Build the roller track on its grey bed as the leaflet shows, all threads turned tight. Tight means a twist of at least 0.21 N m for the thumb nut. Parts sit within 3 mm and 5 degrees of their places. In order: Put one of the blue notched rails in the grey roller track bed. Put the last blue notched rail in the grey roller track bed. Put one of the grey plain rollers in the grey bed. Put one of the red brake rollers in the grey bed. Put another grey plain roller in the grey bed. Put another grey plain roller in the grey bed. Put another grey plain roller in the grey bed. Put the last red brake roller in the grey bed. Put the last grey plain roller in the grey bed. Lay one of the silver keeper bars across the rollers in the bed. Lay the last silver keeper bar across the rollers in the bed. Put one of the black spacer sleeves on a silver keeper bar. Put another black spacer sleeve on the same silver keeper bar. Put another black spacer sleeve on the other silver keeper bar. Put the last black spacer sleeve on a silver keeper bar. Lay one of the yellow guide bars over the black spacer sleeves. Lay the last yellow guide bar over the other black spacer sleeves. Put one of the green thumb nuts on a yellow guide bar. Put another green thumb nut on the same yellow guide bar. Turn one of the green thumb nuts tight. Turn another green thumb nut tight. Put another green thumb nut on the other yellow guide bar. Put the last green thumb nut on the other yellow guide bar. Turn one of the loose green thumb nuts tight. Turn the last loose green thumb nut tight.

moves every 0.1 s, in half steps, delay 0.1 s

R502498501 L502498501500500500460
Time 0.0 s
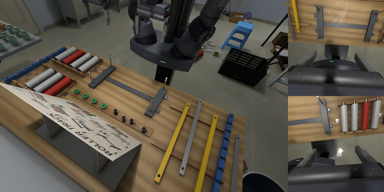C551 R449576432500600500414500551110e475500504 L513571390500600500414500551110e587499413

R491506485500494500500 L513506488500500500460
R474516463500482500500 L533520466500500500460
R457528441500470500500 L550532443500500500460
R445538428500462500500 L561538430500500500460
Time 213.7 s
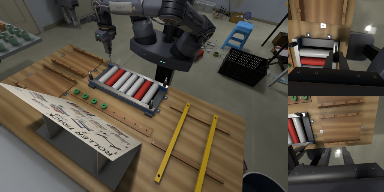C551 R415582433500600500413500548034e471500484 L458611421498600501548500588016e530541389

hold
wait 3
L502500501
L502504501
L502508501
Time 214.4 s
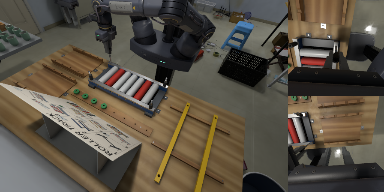C551 R415582433500600500413500548034e471500484 L458612421498600501548500588016e531541389

L504510502e496512494
L504510502
L502510501
L502510501
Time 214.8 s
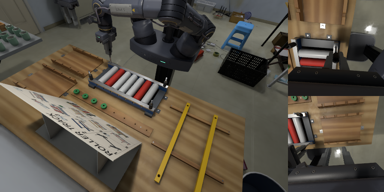C551 R415582433500600500413500548034e471500484 L458614421498600501548500587016e530542388

L502512501
L502498501
hold
hold
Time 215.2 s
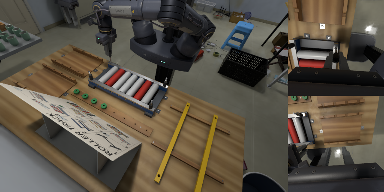C551 R415582433500600500413500548034e471500484 L458615421498600501548500587016e530543388

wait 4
L502498501
L501498503
L501502503
L502508501
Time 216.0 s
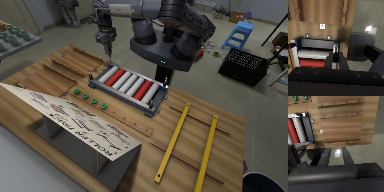C551 R415582433500600500413500548034e471500484 L458614421498600501548500588016e530542388

L502510501
L502510501
L502510501
L502510501
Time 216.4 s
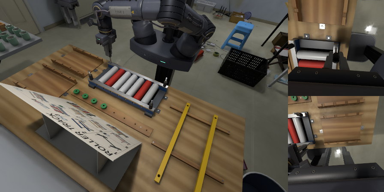C551 R415582433500600500413500548034e471500484 L458617421498600501548500588016e529543388

L502510501
L504510500
L504506500
hold
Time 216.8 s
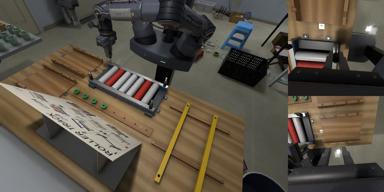C551 R415582433500600500413500548034e471500484 L458619421498600501548500588016e529544388

L502500501
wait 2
L502514501
L502540501
L502548501
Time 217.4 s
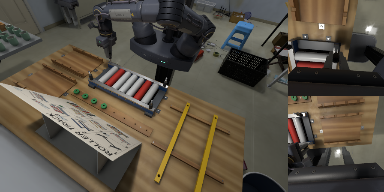C551 R415582433500600500413500548034e471500484 L458620421498600501548500588016e529545388

L504538502
L504522502
hold
hold
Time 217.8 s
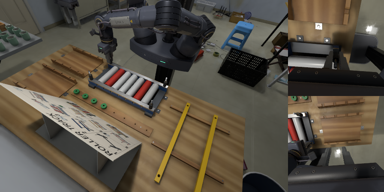C551 R415582433500600500413500548034e471500484 L458629421498600501548500587016e527548388

L502498501
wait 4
L502498501500500500518
hold
hold
hold
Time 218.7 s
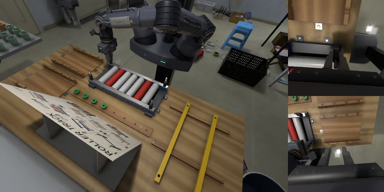C551 R415582433500600500413500548034e471500484 L458629421498600501548500588020e527548388

hold
hold
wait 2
L503474499
L505450498
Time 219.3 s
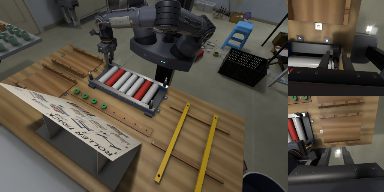C551 R415582433500600500413500548034e471500484 L458628421498600501548500588034e527548388

L513434488500496500500
L523430475500490500500
L542444450500482500500e551468471
L558458429500474500500e568472457
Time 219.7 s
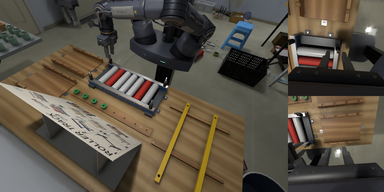C551 R415582433500600500413500548034e471500484 L461614417498600501544501590034e532541387

L567474417500470500500
L569478416500468500500
L571480412501466498500
L571482412501466498500
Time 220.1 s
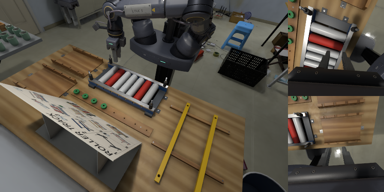C551 R415582433500600500413500548034e471500484 L475609399497600500522500597034e548534378

L570484410501464498500e577484476
L568488413500464500500e573488480
L568490413498464499500e569488485
L568492413499462497500e565490490
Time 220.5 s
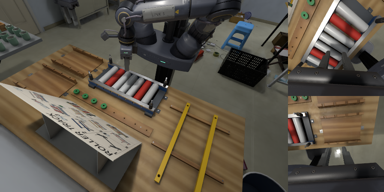C551 R415582433500600500413500548034e471500484 L490606379498600500495500600034e565530373

L569494412501460498500e561492493
L570498410500460500500e558494496
L572506411500460500500e554498496
L569512416500462500500e545504495
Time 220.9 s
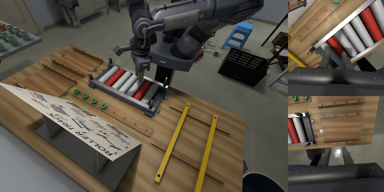C551 R416582433500600500413500548034e471500484 L504605360498600500466500594034e579528371

L570518414499462497500e540508493
L569524416499464497500e535514488
L568532420500466500500
L567536422500466500500
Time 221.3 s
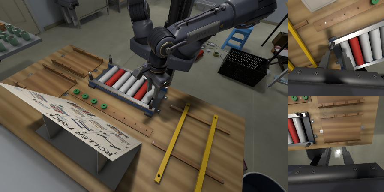C551 R416582433500600500413500548034e471500484 L519610341500600500442500581034e588530370

L569540422500468500500
L569544422500468500500
L565546425498470499500
L565548427498470499500e517540479
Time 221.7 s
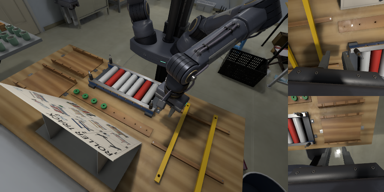C551 R416582433500600500413500548034e471500484 L533619324500600500424499564034e594534367

L560550434500474500500e515544478
L547548450500480500500e508542480
L529544471498488499500
L513538488498494499500
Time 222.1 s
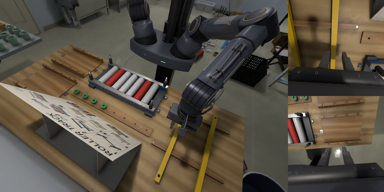C551 R416582433500600500413500548034e471500484 L545630311500600500413500550034e597543363

L503520499
hold
hold
hold
hold
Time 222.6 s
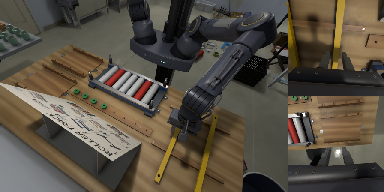C551 R416582433500600500413500548034e471500484 L546634310500600500413500549034e597546361

L499498502
hold
L499498502
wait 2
L501512503
L501524503
L501528503
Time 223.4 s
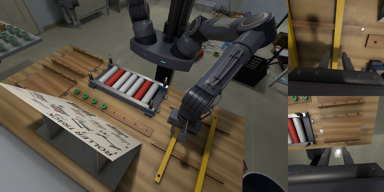C551 R416582433500600500413500548034e471500484 L545635310500600500413500549034e597546361

L501522503
L501512503
hold
hold
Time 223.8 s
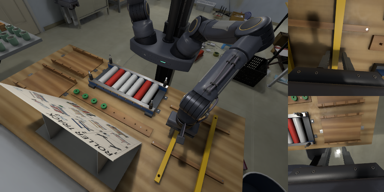C551 R416582433500600500413500548034e471500484 L545640310500600500413500549034e596548360

L502498501500500500466
hold
L499498502
hold
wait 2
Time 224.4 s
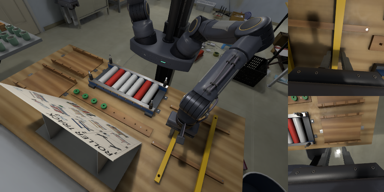C551 R416582433500600500413500548034e471500484 L545640310500600500413500549021e596549360

hold
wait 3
L501472503500498500500
L495444507500494500500
L482424518500484500500
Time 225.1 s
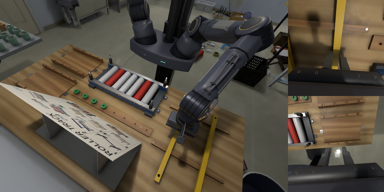C551 R416582433500600500413500548034e471500484 L545638310500600500412500548017e596547360

L471418529500472500500
L461426536500466500500e487460521
L458442539500464500500
L454454539500464500500
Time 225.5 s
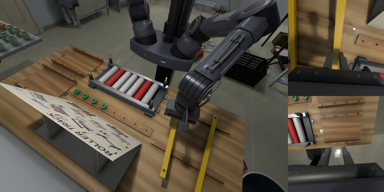C551 R416582433500600500413500548034e471500484 L539622315500600500405500532017e595538365

L451460540500464500500
L449468544500464500500
L448472543500464500500
L446478542500464500500
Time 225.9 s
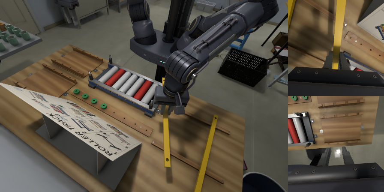C551 R416582433500600500413500548034e471500484 L529614324500600500400500504017e589531369

L446482542500464500500
L443486544499464502500e467494506
L442490545499464502500
L442492545500464500500
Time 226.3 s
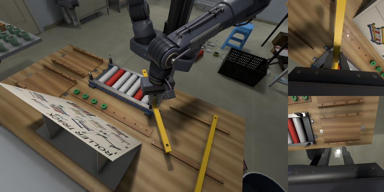C551 R416582433500600500413500548034e471500484 L517610333500600500403500477017e581528371

L443494544500464500500
L440496545500464500500
L443498544499464502500
L440498545499464502500
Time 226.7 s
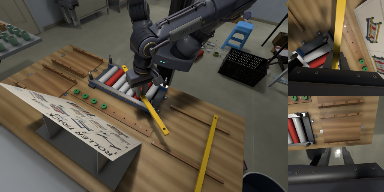C551 R415582433500600500413500548034e471500484 L504609343500600500413500452017e572527374

L442498545500464500500
L442500545500464500500e450510510
L443502544500464500500
L446508541499466502500
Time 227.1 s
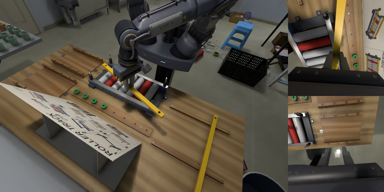C551 R415582433500600500413500548034e471500484 L491609352500600500429500429017e561527377

L452510537499470502500
L462516530499478502500
L477518519500486500500
L492512510500492500500
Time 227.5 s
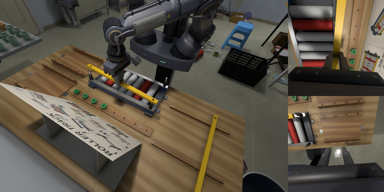C551 R415582433500600500413500548034e471500484 L480612360500600499446499416017e552529380

hold
hold
hold
hold
hold
